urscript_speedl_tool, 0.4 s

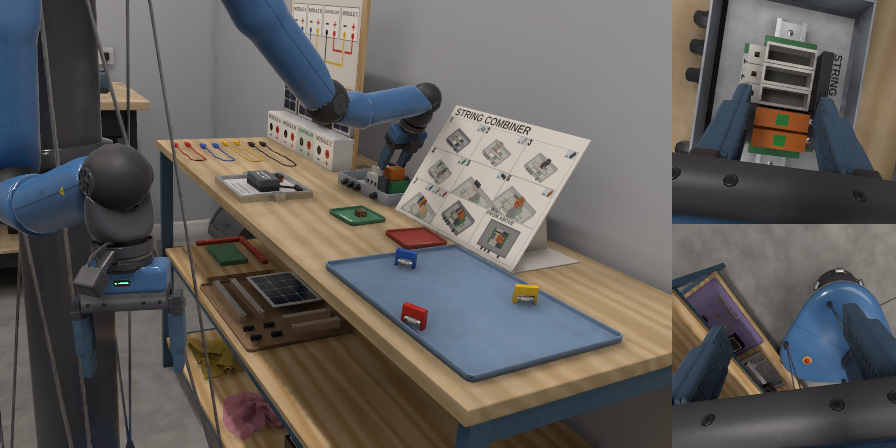R -211 418 674, 9 99 -8, -99 8 -11, 94. L 181 387 1695, -26 86 43, 86 0 51, 53. Base. Camera 472, 2 32 95, 100 -8 0

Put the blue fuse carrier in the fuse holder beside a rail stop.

speedl(in_tool([0.000, 0.000, 0.000, 0.00, 0.00, 0.00]), a=5) # right
rq_move(0) # right
speedl(in_tool([0.013, 0.001, -0.025, -0.02, 0.00, -0.01]), a=5) # left
rq_move(110) # left
set_base([0.000, 0.000, 0.000])
